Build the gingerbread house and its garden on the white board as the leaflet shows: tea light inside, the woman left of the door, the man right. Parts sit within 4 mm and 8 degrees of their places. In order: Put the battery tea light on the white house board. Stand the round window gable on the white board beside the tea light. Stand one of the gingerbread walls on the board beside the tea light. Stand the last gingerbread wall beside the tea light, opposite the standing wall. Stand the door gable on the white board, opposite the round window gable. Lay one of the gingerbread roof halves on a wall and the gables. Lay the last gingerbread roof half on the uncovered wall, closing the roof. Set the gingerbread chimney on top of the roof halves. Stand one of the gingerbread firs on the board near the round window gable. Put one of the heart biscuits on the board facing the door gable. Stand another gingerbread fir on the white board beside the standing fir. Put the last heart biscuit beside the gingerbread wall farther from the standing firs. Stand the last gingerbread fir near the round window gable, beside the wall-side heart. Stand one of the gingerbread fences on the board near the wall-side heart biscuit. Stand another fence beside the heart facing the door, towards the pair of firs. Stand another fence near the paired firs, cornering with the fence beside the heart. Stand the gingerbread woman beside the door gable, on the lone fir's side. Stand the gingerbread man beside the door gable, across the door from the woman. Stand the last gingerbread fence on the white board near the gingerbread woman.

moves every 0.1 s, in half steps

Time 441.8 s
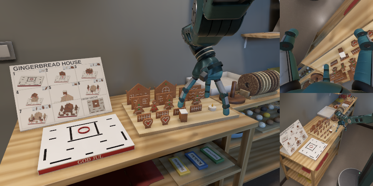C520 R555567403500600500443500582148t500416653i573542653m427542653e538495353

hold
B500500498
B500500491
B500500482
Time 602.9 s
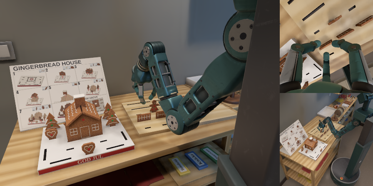C520 R508581448509598516569505428034t500475653i522513652m478513652e535577392

R618526525504540483500
R618522525504542483500
R617522520504542483500
R613526514504540483500
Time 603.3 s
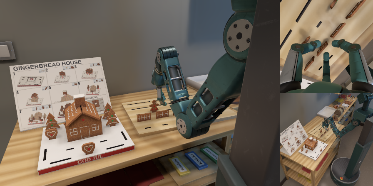C520 R533586453524596513544501410034t500475653i522513652m478513652e544581390

R585526507503530486500
R549524502502516492500
R522514500500506496500
R506506501501502497500
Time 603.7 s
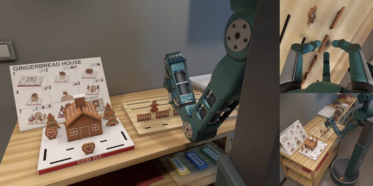C520 R546590454532594510530500405034t500475653i522513652m478513652e548583388

hold
R500500500500500500500
hold
R500502500t500503500i498499500m501499500
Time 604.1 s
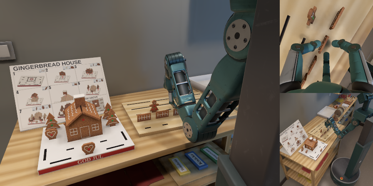C520 R546590455532594510530500405034t500475653i522513652m478513652e548583388

R499514498t500506500i496498500m503498500
R499528498
R499534498t500506500i496498500m503498500
R500532500t500506500i496498500m504498500
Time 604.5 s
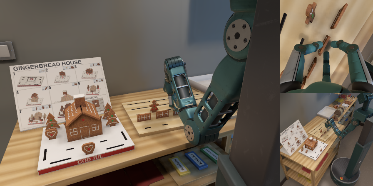C520 R546595454533594510530500404025t500481653i518511652m481511652e549584385

R500520500t500506500i496498500
R500508500t500506500i496498500m504498500
Rt500506500i496497500m504498500
R500500500t500500499i495497500
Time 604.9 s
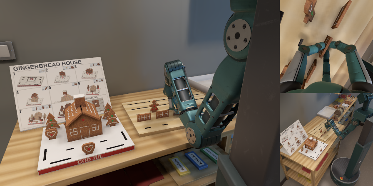C520 R546598454533594510530500405015t500487653i515509653m485509652e549585383

Ri495497499m504498500
Rt500500499i494496499m499500500
Ri494497499
Rt500501500
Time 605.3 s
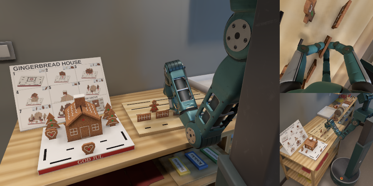C520 R546598454532594510530500405012t500485653i511506653m486508652e549585383

Rt500503499i497498498m503498499
Rt500508496i492495495m509495496
Rt500512494i488493492m513492493
Rt500512493i487492491m512493493
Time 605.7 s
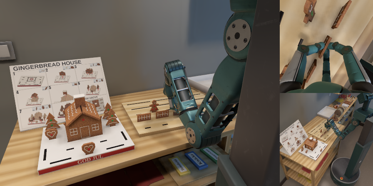C520 R546598454532594510530500405007t500486653i509505652m491505650e549585383

R500498500t500512494m508495495
R500478500i489493493m507496496
R499454498i490493494
R491436489502496499500
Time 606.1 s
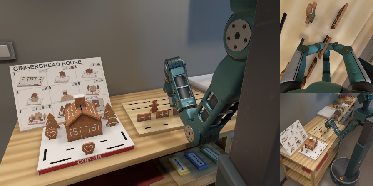C520 R546593454532594510530500405005t500486652i507504651m492505650e548584386

R479428478502490499500i490493494m506496497
R456436457507480500500i491493494m506496497
R435450435510470501500i491492494m505495497
R412462435508460502500i491492494m505495497
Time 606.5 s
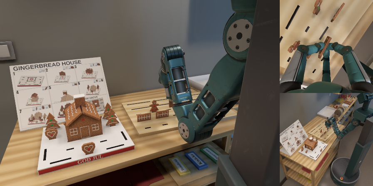C520 R537580446530593520543505410005t500486652i507504651m492505650e543583386

R393468452507454503500i491492494m505495497
R383472465505452504500i492492494m505495497
R382474471502452503500i492491494m505495497
R381474469502454503500i492491494m505494497
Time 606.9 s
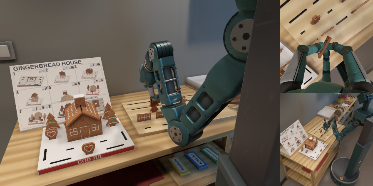C520 R513573437519593533571510430005t500486652i507504651m492505650e534581383

R381472466502454503500i492491494m505494497
R383472461499456503500i492491494m505494496
R387472456499456503500i493491494m504494496
R390470449500456504500i493490494m504494496
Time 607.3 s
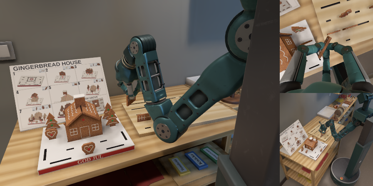C520 R488567428506592538590512457005t500486652i507504651m492505650e522576382

R392470445500458504500i493490495m504494497
R396470441501458502500i493490494m504494497
R398470437501460502500t500513493i493490494m503494497
R400470433499460503500i493490494m503494497
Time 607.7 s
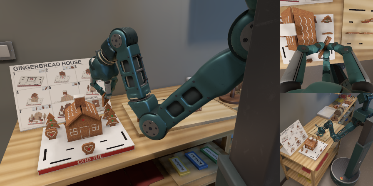C520 R465561415493592539598513487005t500486652i507504651m492505650e510570378

R401470430499460503500i494490494m503494497
R403470429501462502500i494490495m503494498
R403472429500464500500i494490495m503494498
R398478432498466497500i494490495m503494498
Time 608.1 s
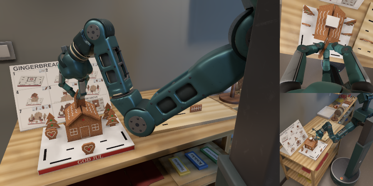C520 R444555399483592535598513514005t500486652i507504651m492505650e499563372

R393486440498470497500i494490495m503494497
R399518453497476495500i494490495m503493497
R408556464497480495500i494490495m502493497
R433592474498486497500i494490495m502493498
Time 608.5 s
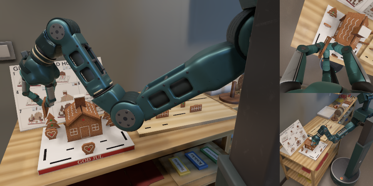C520 R423558388482594530594508533005t500486652i508504651m492505650e492556367

R459612484499492498500i494490495m502493498
R483620492500496500500t500514493i494490495m502493498
R500616496i494490495m502493497
R506592498i494490495m502493497
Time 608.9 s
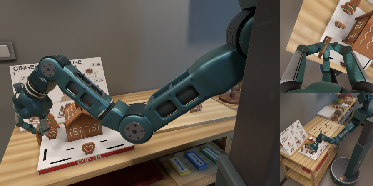C520 R417582385482594529593507536005t500486652i508504651m492505650e499565363

R506558501i494490495m502493497
R504530502i494490495m501493498
R503516501i494490495m501493498
R503508501500498500500i494490495m501493498
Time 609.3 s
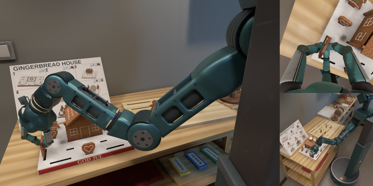C520 R418591385481594529593507536005t500486652i508504651m492505650e503568363

Ri494490495m501492498
Ri494490495m501492498
Ri494490495m501492498
R500500500i494490495m501492498
R498504501499500498500i494490495m501492498
